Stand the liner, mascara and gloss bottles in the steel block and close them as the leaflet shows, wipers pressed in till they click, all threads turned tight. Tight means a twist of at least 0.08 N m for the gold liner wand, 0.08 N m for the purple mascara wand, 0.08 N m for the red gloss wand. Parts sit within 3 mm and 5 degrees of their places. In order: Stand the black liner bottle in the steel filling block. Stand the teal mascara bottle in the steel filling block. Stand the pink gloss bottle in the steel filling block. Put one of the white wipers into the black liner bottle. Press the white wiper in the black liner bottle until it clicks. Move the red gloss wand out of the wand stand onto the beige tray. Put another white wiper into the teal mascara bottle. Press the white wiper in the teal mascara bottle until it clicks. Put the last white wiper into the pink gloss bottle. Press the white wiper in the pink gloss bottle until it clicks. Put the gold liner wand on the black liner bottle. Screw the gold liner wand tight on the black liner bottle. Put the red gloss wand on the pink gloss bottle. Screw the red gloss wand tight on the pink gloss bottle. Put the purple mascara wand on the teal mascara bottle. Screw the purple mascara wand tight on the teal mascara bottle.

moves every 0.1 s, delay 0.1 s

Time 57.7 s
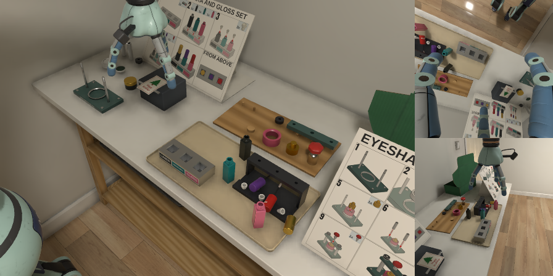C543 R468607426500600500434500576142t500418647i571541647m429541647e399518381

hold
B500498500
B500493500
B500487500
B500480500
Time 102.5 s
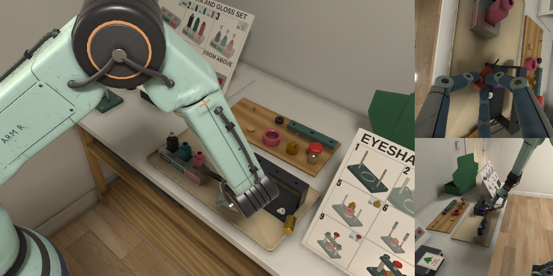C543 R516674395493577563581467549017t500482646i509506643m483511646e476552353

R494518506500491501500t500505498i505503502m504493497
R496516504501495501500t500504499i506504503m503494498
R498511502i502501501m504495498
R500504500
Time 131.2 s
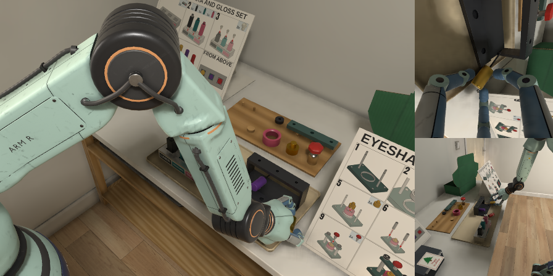C543 R548680374554572544582443493032t500477647i521512647m479512646e479556349

Rt500505500i495497500m504498500
Rm504498500
Rt500502499i497498499m503498499
Rt500505497i494496496m507495496
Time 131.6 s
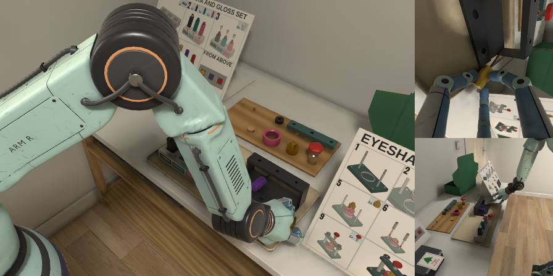C543 R548680374554572544582443493023t500480647i515509647m482512647e479556349

Rt500507496i492495495m509493494
R500499500t500508496
R500496498m508492496
R499491497m508492496
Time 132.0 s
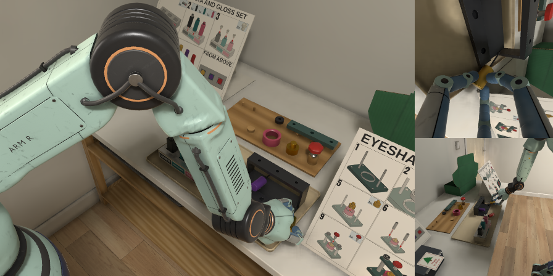C543 R548680374554572544582443493018t500481646i511506644m484512646e479556349

R498484494i497499499m508491496
R496478491m508491495
R491474485500498501500
R487473482501495502500
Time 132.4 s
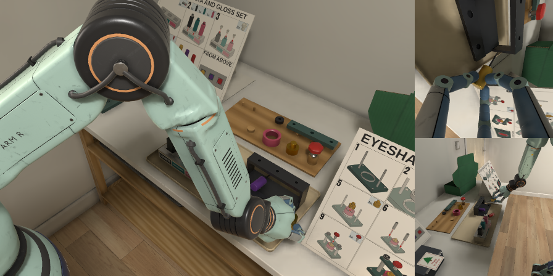C543 R546672371553572544582443493017t500482646i509505643m483511646e474548346

R483477493502487505500i499500499m508490495
R480481508502479508500
R478485519500473510500
R476488526498470512500
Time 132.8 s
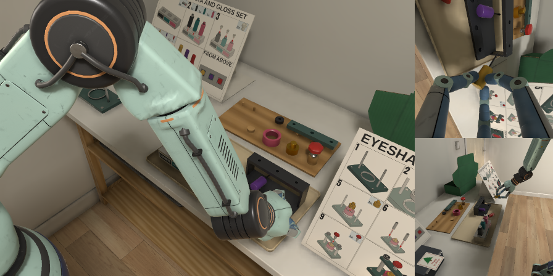C543 R538662370536575556586450511017t500481646i509506643m483511646e469543343

R472488533494466514500
R468486538489462515500t500508497m507490495
R464484542483459514500i500500501m507489495
R462483545478459512500
